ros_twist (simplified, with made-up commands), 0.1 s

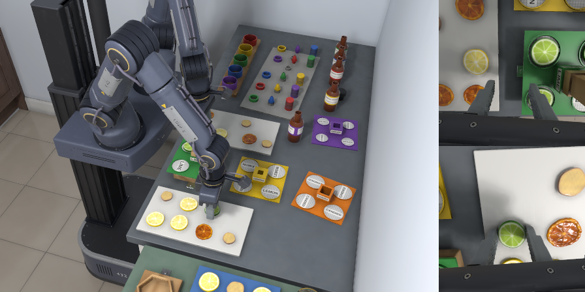R 419 -320 871, 0 1 -100, 5 -100 -1, 41. L 318 -78 931, 12 -2 -99, -8 -100 1, 50. Camera 642 -1069 1876, -19 69 -70, 96 28 2

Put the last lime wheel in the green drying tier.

right_twist: {linear: {x: -0.001, y: 0.002, z: 0.011}, angular: {x: -0.04, y: -0.01, z: 0.00}}
right_gripper: {position: 0.038}
left_twist: {linear: {x: 0.206, y: 0.042, z: 0.010}, angular: {x: -0.02, y: -0.48, z: -0.12}}
left_gripper: {position: 0.050}
